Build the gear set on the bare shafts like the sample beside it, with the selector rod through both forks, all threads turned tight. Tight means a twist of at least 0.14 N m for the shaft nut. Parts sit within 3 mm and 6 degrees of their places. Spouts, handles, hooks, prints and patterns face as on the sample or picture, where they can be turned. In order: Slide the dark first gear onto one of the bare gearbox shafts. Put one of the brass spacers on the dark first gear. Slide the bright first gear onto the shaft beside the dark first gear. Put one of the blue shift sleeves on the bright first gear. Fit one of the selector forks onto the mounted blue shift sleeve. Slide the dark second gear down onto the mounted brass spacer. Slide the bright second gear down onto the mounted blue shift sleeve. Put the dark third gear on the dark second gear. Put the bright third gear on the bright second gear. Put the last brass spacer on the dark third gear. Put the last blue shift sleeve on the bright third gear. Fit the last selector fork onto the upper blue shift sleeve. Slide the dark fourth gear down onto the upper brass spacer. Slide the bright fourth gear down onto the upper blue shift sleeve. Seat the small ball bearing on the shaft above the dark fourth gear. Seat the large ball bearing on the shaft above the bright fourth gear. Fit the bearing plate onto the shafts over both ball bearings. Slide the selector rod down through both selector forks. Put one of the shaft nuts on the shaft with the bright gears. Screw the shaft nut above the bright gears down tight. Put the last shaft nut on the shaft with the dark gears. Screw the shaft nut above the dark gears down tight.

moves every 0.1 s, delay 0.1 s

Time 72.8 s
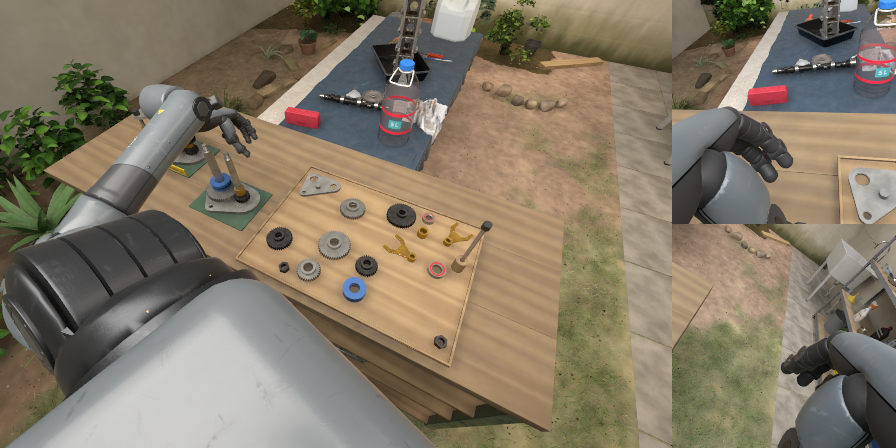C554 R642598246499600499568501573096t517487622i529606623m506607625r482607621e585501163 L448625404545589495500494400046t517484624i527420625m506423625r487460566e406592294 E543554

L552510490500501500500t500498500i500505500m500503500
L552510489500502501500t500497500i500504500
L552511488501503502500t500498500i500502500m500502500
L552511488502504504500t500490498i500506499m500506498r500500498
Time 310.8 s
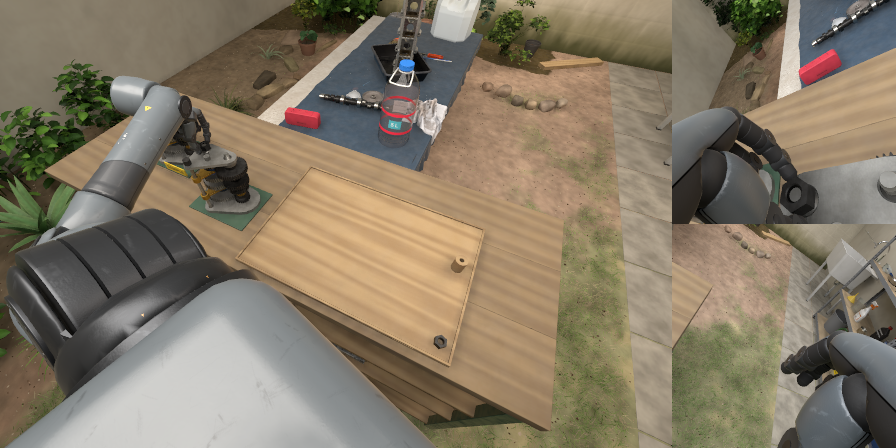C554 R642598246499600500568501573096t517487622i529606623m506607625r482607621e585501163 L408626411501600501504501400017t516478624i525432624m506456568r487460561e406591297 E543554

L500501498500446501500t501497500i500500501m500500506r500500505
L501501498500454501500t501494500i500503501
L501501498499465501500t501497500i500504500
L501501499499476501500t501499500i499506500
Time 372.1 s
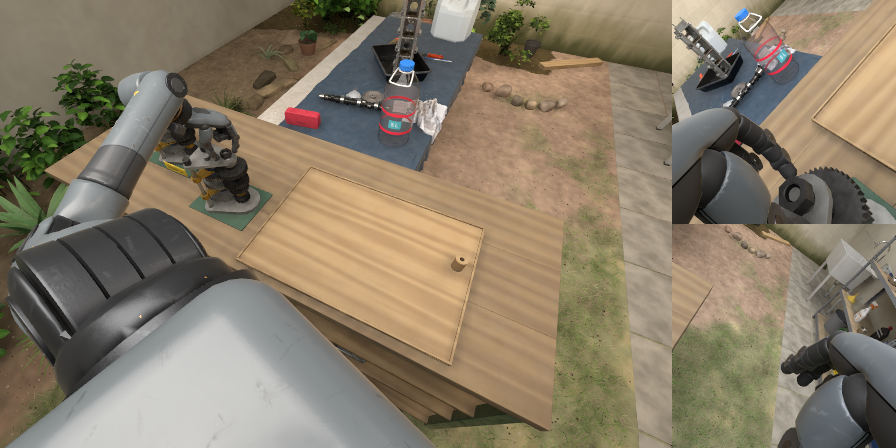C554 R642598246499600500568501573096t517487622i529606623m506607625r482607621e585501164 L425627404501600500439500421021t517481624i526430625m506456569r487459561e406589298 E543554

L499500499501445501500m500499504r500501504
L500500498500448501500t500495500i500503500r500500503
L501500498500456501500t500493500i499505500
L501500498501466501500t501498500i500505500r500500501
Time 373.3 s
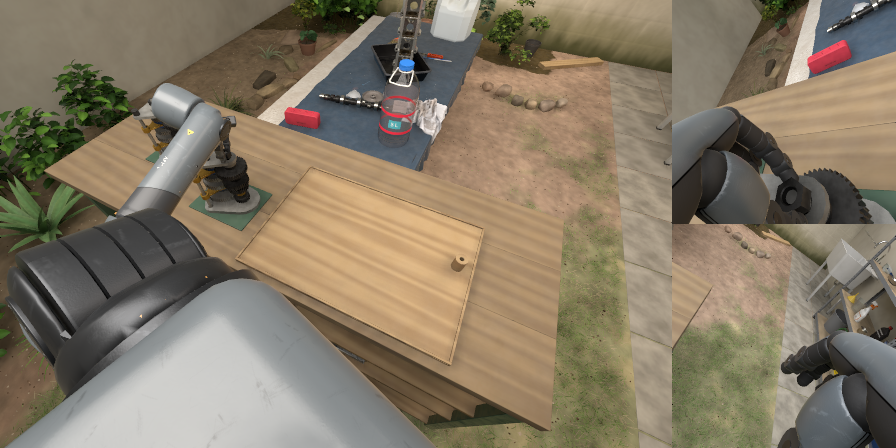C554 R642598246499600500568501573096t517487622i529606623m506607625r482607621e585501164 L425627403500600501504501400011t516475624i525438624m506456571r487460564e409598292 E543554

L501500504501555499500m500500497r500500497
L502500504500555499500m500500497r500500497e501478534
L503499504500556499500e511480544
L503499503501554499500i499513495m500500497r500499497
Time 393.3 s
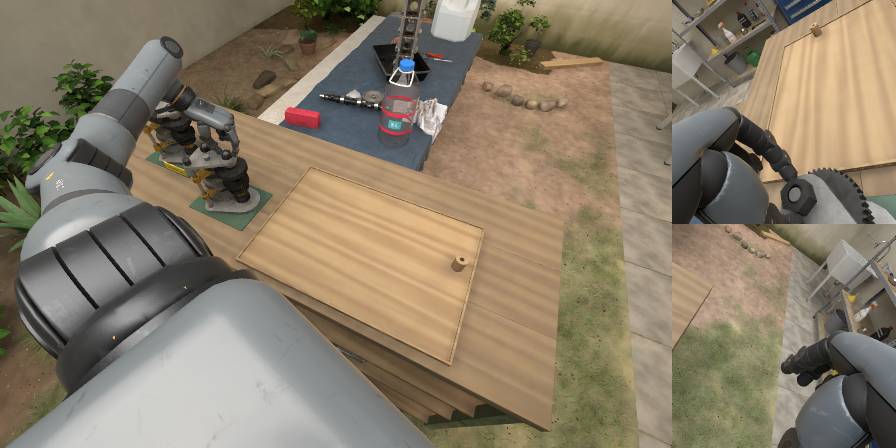C554 R642598246499600500568501573096t517487622i529606623m506607625r482607621e585501163 L427627404502600499400502499014t514476623i525433624m506456567r487459558e412573321 E543554

L500500500500493501500t501501500i500499500m500500504r500501504
L499501500500485501500t502501501i500498501m500500506r500501506
L498501499500470501500m500500506r500501506
L496500499501455501500t501501501m500500504r500500504
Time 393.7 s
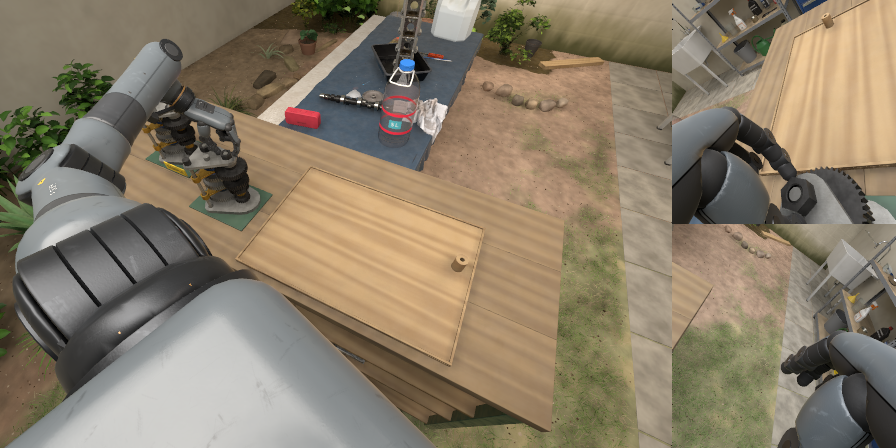C554 R642598246499600499568501573096t517487622i529606623m506607625r482607621e585501163 L427627404501600499401501488016t515477623i526431624m506456570r487460561e409573317 E543554

L495499498501449500500t501501500i500499500r500500503
L496499498501450500500
L498500499501452500500m500500501e488509466
L500500499501454500500e497518473
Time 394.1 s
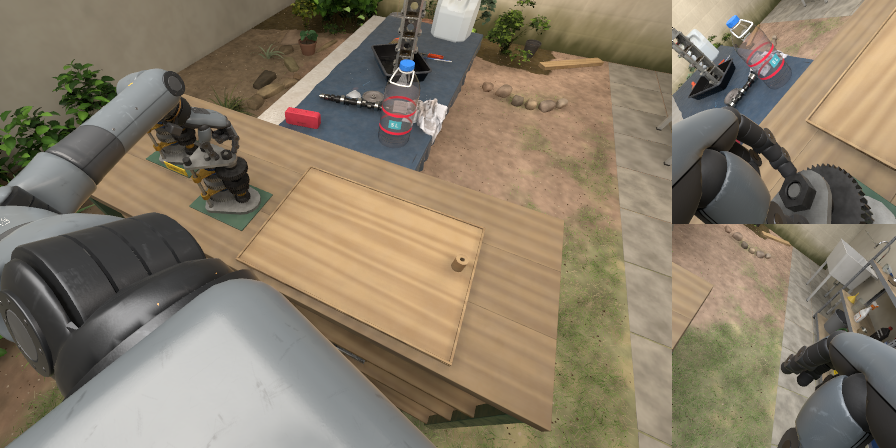C554 R642598246499600500568501573096t517487622i529606623m506607625r482607621e585501164 L425627404500600500433500426018t516478624i526430625m506456574r487460566e398574299 E543554

R501500501 L500500499501454500500
L500500499501452501500
L500500498501451501500t500497500i500502500
L500500498501457501500t500495500i499507500
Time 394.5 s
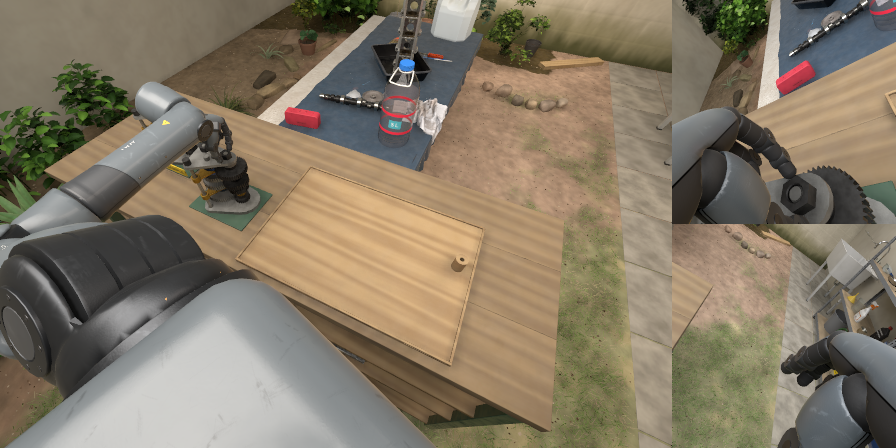C554 R642598246499600499568501573096t517487622i529606623m506607625r482607621e585501163 L425627402500600500499500400019t517478624i526429625m506457575r487460566e398582291 E543554

L500500499501467501500t500495500i499509500
L500500499500479501500t500495500i499504500
L500500500500490501500t501499500
L500500501500503501500t502493498i500505498m500500499r500499499
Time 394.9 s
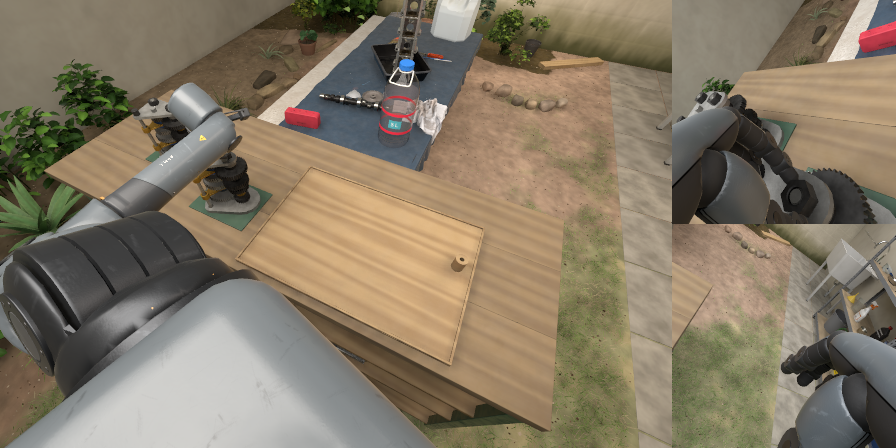C554 R642598246499600500568501573096t517487622i529606623m506607625r482607621e585501163 L424627402500600502547502412012t515475624i525436625m506457575r487460566e404589294 E543554

L500500501500516500500t502488497i499511497m500500497r500500497
L501501502499533500500t503484495i499514495
L502500503499547500500t502485496m500500497r500500497
L502500503500550499500t503485496i499514495m500500497r500500497
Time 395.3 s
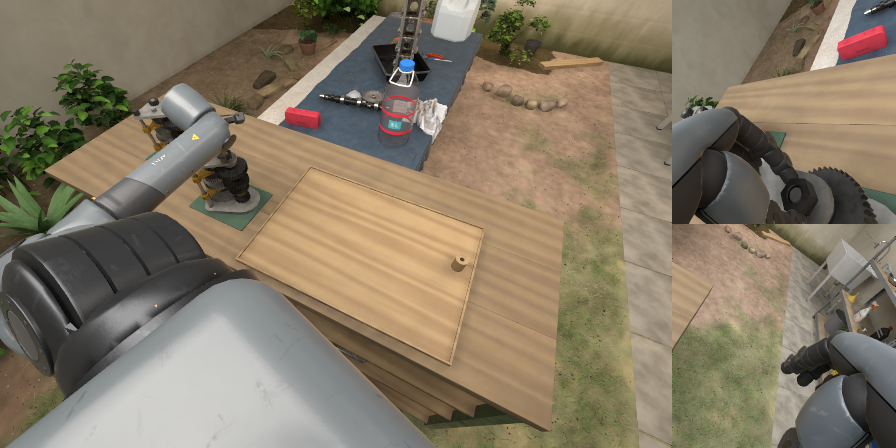C554 R642598246499600500568501573096t517487622i529606623m506607625r482607621e585501164 L424627402499600501525501403009t515473623i525437624m506456572r487460564e401587292 E543554

L502500502500547499500i499514495m500500497r500500497
L502499502500546500500t503487497m500500497r500500497
L503499501500545500500i499514495m500500497r500500497
L504500500499547499500
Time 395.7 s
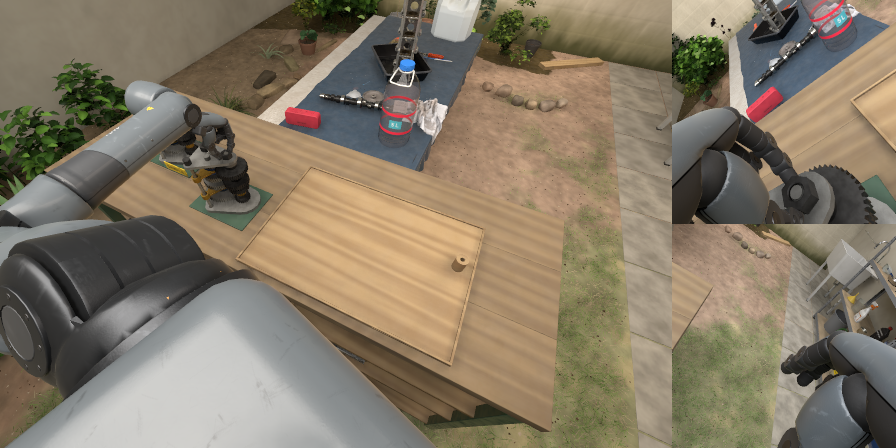C554 R642598246499600500568501573096t517487622i529606623m506607625r482607621e585501163 L425627404500600501453501411007t515471622i525437624m506456569r487460560e397576294 E543554

L505500499499551499500m500500497r500499498
L505499498499551499500
L504499498500543499500
L503499497500531500500t503492498i499510497
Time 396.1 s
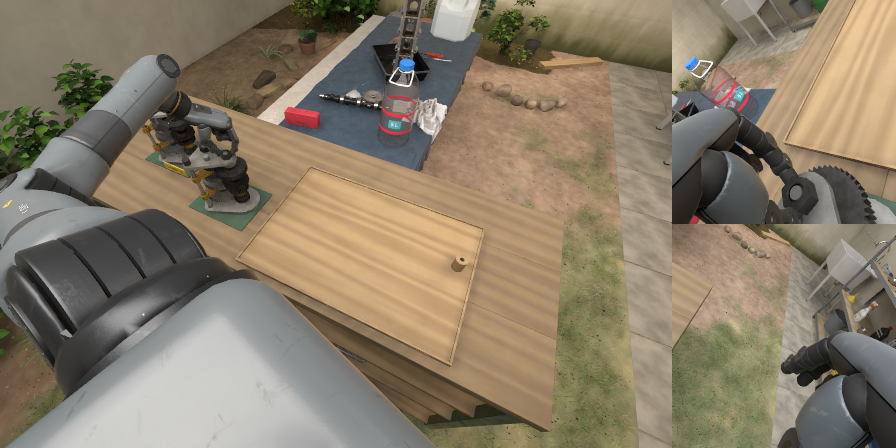C554 R642598245499600499568501573096t517487622i529606623m506607625r482607621e585501163 L427627404501600500406501466007t514470622i525437624m506456565r487459558e405574310 E543554

L501498497500519500500t501498500i500502500m500500501
Lt500501500i500499500
L499500497499494501500i500498500
L498500498499480501500t500501500i500498500
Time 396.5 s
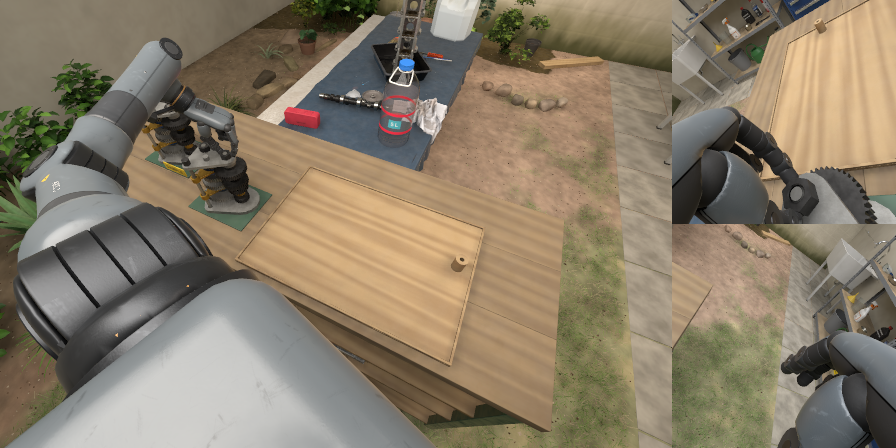C554 R642598245499600499568501573096t517487622i529606623m506607625r482607621e585501163 L427627404502600500400502497009t513472623i525436625m506456565r487459558e411573319 E543554

L497501499500463501500t501502500i500498500
L496500499501451501500t501503500i500497500
L496499498501449501500t501503500
L497499498501450500500t501502500
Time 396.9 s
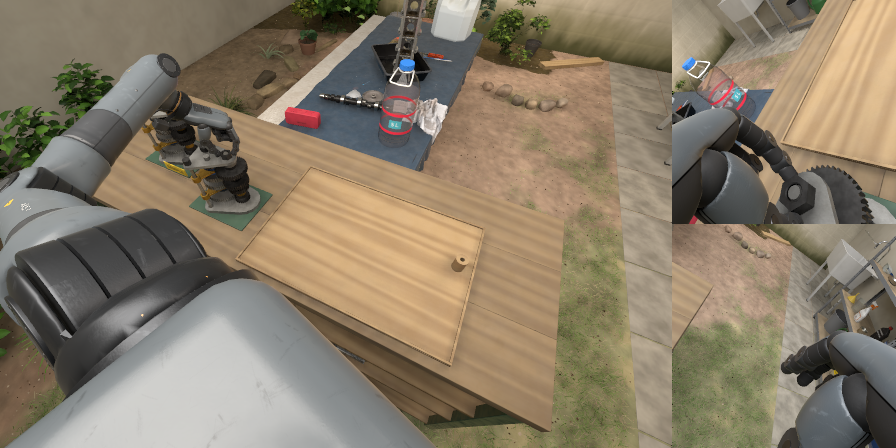C554 R642598246499600499568501573096t517487622i529606623m506607625r482607621e585501163 L426627404501600499413500450013t513474623i525434625m506456566r487459558e402574306 E543554

L498500499501451500500e494520466
L499500499502453500500e505534474
L500499499502450500500t500499500i500500499
L500499498501448501500t502500501i500499500m500500503r500501503
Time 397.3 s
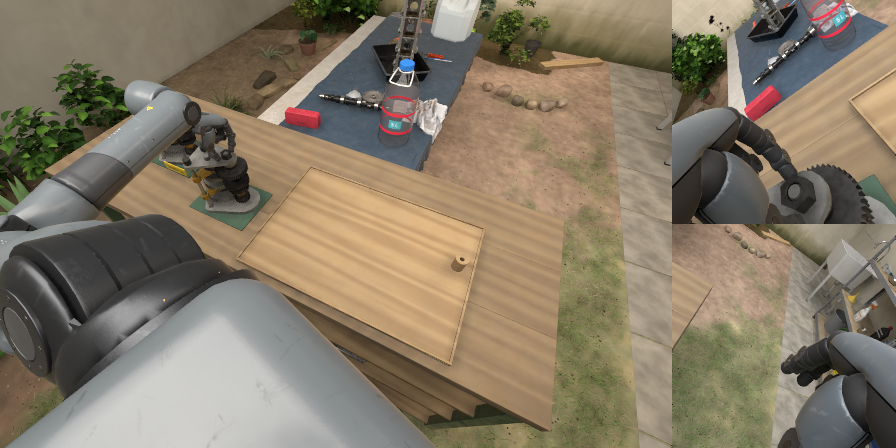C554 R642598246499600500568501573096t517487622i529606623m506607625r482607621e585501164 L425627403500600500470500405015t514476623i525432625m506456566r487459558e398581292 E543554

L500499498502452501500t503496501i500503501m500500509r500501509
L501499498502461501500i500504501
L501499499501474501500t501498500
L501499500501485500500
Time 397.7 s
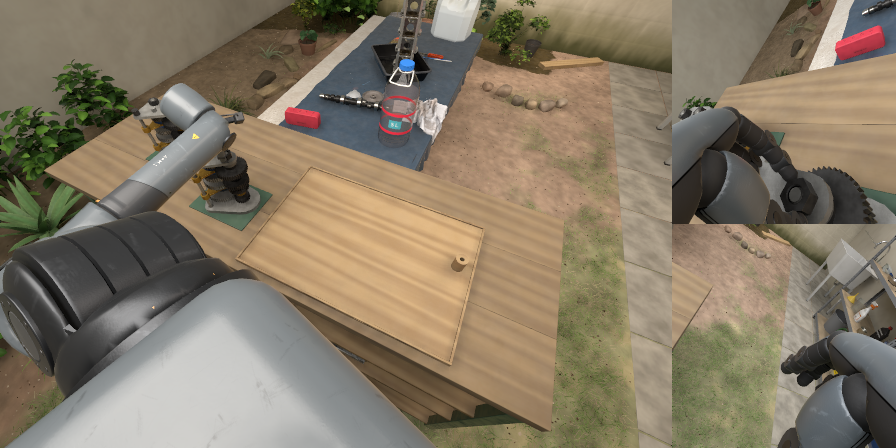C554 R642598246499600500568501573096t517487622i529606623m506607625r482607621e585501164 L424627402500600501543501410012t516474624i525434625m506457574r487460566e405592294 E543554

L500499501501498500500t502492498i500507498m500500499r500500499
L500500501500510500500t502486497i499512496m500500497r500500497
L501500502500526500500t503485496i499512496
L501499503500543500500t502487497i499509497m500500497r500500497
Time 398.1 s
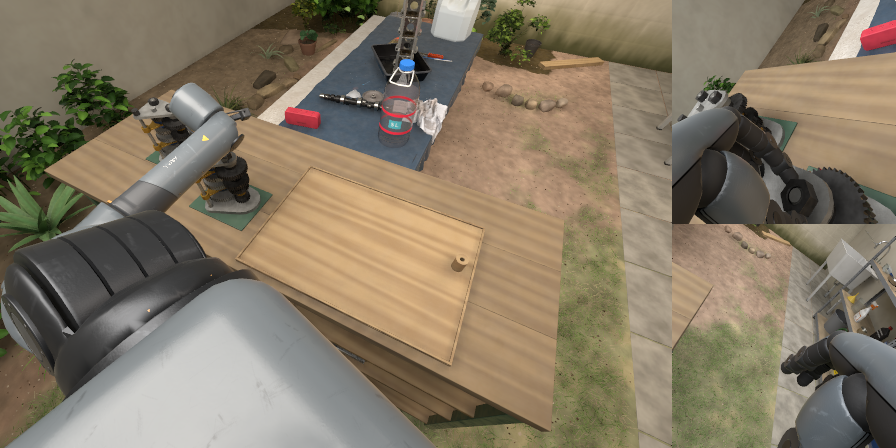C554 R642598246499600500568501573096t517487622i529606623m506607625r482607621e585501164 L424627402499600501543501410011t516474623i525437625m506456573r487460565e405592293 E543554

L502499503500550499500t503490498i500508498m500500497r500500497
L502500503500549499500t503490498i499510497m500500497
L502500502500548499500t503488497i499512496m500500497r500500497
L503500501500547499500t503486496i499514495m500500497
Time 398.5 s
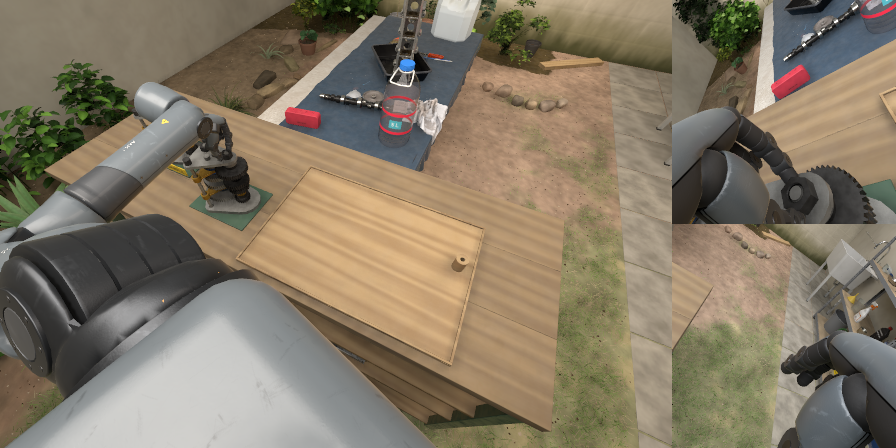C554 R642598246499600500568501573096t517487622i529606623m506607625r482607621e585501164 L425627403500600501467501406008t516471623i525437625m506456569r487460561e398579294 E543554

L504500501500549500500m500500497r500499497
L505500500499551500500t503486497i499515495m500500497
L505499499499553499500m500500497r500499498
L505499498500545499500
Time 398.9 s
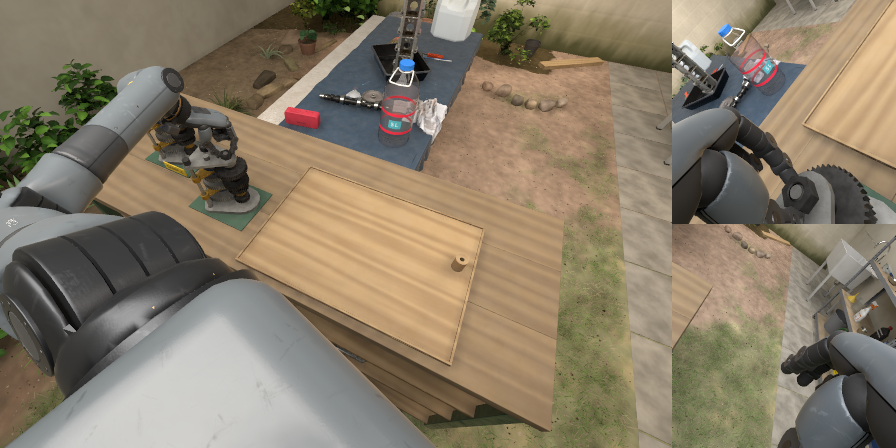C554 R642598246499600500568501573096t517487622i529606623m506607625r482607621e585501163 L426627404500600500416500445007t515470623i525437624m506456566r487459558e402576305 E543554

L503499497500534499500t503490497i499511496m500499499r500499499
L502499497500521500500t501496499i500503499m500500501r500500501
L501499497500509500500t501500500i500499500
L499499498500497500500t501500500i500498500
